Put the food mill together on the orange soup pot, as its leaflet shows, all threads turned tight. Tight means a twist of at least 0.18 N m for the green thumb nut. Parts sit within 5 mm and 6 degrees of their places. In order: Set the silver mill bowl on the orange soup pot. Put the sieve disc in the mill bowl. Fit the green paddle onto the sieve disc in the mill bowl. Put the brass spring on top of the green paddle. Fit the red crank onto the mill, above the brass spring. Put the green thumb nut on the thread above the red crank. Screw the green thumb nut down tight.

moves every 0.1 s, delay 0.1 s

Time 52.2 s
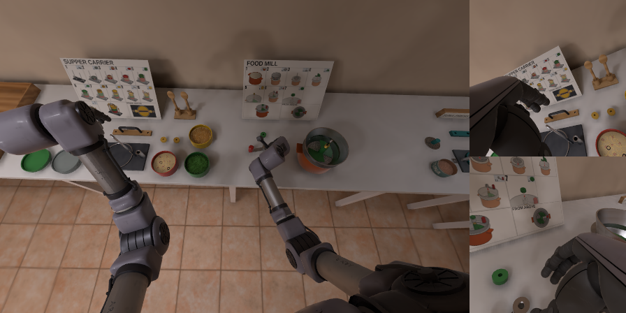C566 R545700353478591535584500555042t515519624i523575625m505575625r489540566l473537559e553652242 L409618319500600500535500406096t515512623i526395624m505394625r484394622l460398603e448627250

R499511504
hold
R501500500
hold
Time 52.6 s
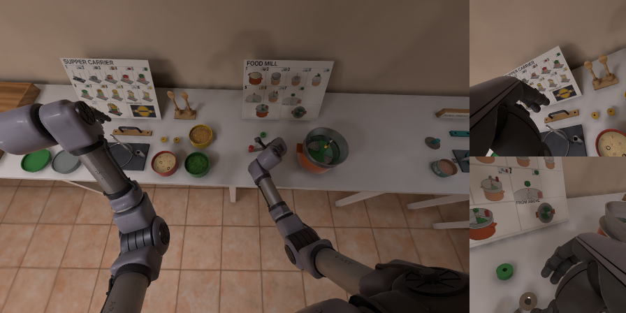C566 R545704354477591535584500555042t515519624i523575625m505575625r489540566l473537559e553652244 L409618319500600500535500406096t515512623i526395624m505394625r484394622l460398603e448627250

R500501500t500501500i500499500m500499500
R499507503t500503500i500500501
R497514506t501508499i500497500m500497499r500500499l500500499
R495520508t500501500i500501500m500500501r500500501l500501500
R495522508i500499500m500500501
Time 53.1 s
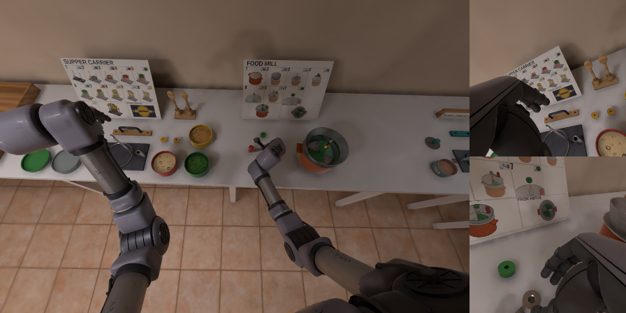C566 R544708356477591535584500555035t515523624i523574625m505573625r489540565l473537559e552651246 L409618319500600500535500406096t515512623i526395624m505394625r484394622l460398603e448627250

R496519507r500500501l500500501
R497513505t500498500
R498507503500500501500
R499502501
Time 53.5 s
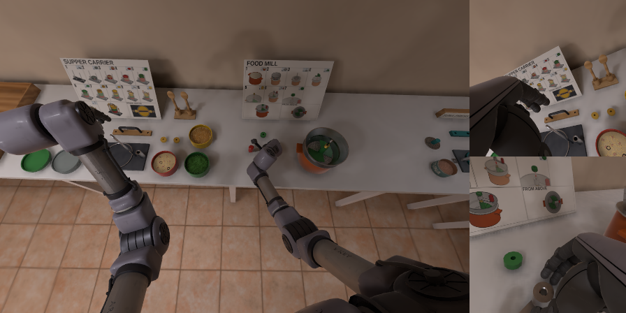C566 R542715358477591535584500555038t515520624i523574626m505574626r489540567l473538560e551650251 L409618319500600500535500406096t515512623i526395624m505394625r484394622l460398603e448627250

hold
hold
Rt500503501i500496500m500496500
Rt500504501i499495500m500494500
Rt500505500i499494500m500494500
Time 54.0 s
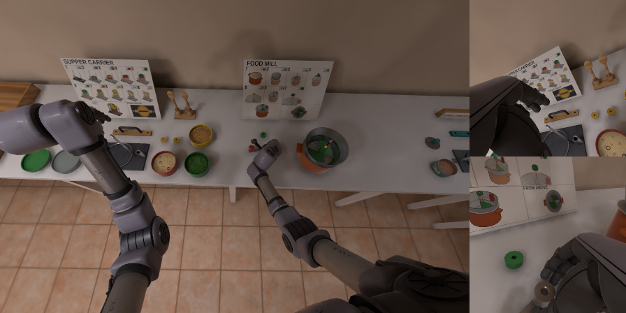C566 R542715358477591535584500555035t515521625i523571626m505572626r489540567l473538560e551649252 L409618319500600500535500406096t515512623i526395624m505394625r484394622l460398603e448627250

Rt500506500i499494500m500494500
Rt500506500i499494500m500494500
Rt500505500i499494500m500494500
Rt500502499i500498499m500498499
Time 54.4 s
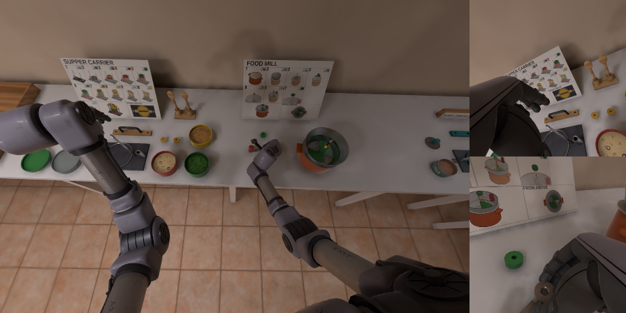C566 R542715358477591535584500555023t515527625i522565626m505565626r489540567l473538560e551649252 L409618319500600500535500406096t515512623i526395624m505394625r484394622l460398603e448627250

Rt500508498i500497499m500497498r500500499l500500499
Rt501514496i500495498m500495497r500500497l500500497
Rt501517495i499493498m500493497
Rt501515496r500500497l500500497
